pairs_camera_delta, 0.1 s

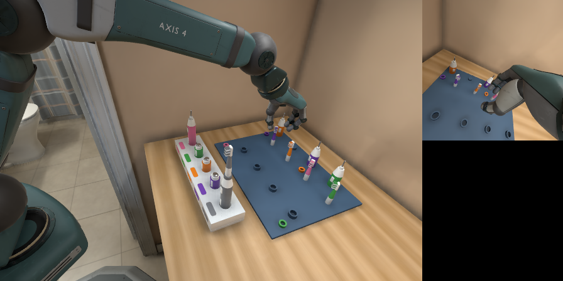R 187 -42 572, -4 66 75, 99 -5 10, 33, tips 15 23 124, 21 70 125, 4 71 125. Base. Camera 485, 2 -79 -61

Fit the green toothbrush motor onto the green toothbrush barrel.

position x=+52 y=+24 z=-8 rotation rx=-1.8 ry=+0.9 rz=+0.4 grip=-1 thumb thumb_x=+0 thumb_y=+0 thumb_z=+0 index index_x=+0 index_y=+0 index_z=+0 middle middle_x=+0 middle_y=+0 middle_z=+0 | base forward=+0 left=+0 turn_left=+0.0
